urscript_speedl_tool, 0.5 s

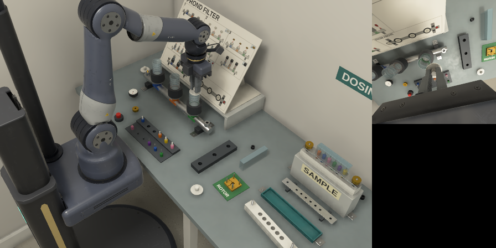R 29 890 1077, 0 100 -1, 61 -1 -79, 13. Base. Camera 1892, 0 70 71, 100 1 0

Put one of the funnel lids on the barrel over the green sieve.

speedl(in_tool([0.026, -0.042, 0.004, 0.00, 0.00, 0.00]), a=5)
rq_move(233)
set_base([0.000, 0.000, 0.000])
